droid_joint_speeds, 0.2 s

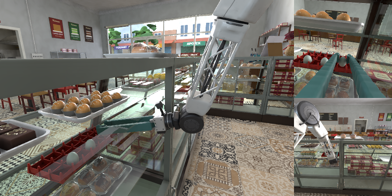R joints 32 39 121 -43 -62 14, 1057 -321 77, 97 11 -22, 12 -99 0, 38. Torso joints 187. Camera 581 208 398, 41 -88 -25, -91 -42 -2

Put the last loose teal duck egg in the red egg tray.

[-0.04, 0.02, -0.10, -0.05, 0.20, 0.09, 0.83, 0.000]
